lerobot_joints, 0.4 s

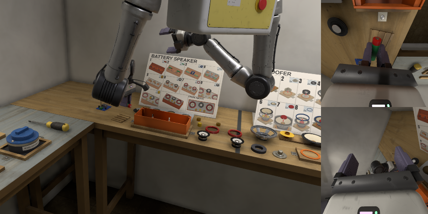R joints -8 11 -23 137 12 -47 -124, 410 -71 362, 83 52 -21, 12 -54 -83, 94. L joints 10 15 -35 95 18 -94 66, 403 139 77, 0 0 -100, -51 86 0, 16. Torso joints 552. Base. Camera -627 608 519, 78 -51 -37, -52 -85 7
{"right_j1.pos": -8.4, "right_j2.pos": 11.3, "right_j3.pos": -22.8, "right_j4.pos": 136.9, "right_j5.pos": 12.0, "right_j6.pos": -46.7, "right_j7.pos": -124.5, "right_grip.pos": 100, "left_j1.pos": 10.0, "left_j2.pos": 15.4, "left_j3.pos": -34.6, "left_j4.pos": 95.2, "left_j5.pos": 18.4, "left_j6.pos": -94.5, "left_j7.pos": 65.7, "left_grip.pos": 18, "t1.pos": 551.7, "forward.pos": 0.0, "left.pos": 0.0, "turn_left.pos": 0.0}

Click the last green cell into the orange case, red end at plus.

{"right_j1.pos": -8.4, "right_j2.pos": 11.3, "right_j3.pos": -22.8, "right_j4.pos": 137.0, "right_j5.pos": 12.0, "right_j6.pos": -46.7, "right_j7.pos": -124.5, "right_grip.pos": 100, "left_j1.pos": 2.6, "left_j2.pos": 11.9, "left_j3.pos": -38.7, "left_j4.pos": 107.4, "left_j5.pos": 11.1, "left_j6.pos": -101.5, "left_j7.pos": 75.3, "left_grip.pos": 9, "t1.pos": 551.7, "forward.pos": 0.0, "left.pos": 0.0, "turn_left.pos": 0.0}
